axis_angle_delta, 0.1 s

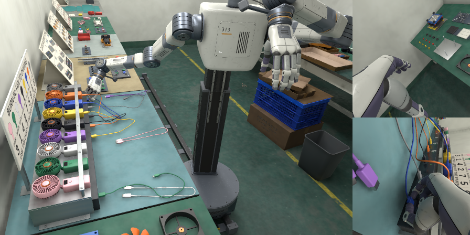R -93 -737 17, 22 -60 -77, 95 32 2, 4, tips 19 34 106, 18 60 108, 6 45 62, -10 43 56, -22 42 51. L 607 -14 497, 0 0 -100, -100 0 0, 96, tips 15 12 123, 21 -106 124, 4 -106 125, -13 -107 122, -28 -104 102. Base. Camera 1285 -321 791, -84 6 -54, 4 100 5

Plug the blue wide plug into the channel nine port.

right position: 0.0 -0.1 0.0; rotation: -0.90 -0.16 -0.40 0.2; gripper: 0.2; thumb: 0.0 -0.1 0.0; index: 0.0 0.1 0.0; middle: 0.0 -0.1 0.1; ring: 0.0 0.0 0.0; little: -0.1 0.0 0.0
left position: 0.0 -0.1 0.0; rotation: 0.98 -0.20 0.06 0.1
base: 0.0 0.0 0.0
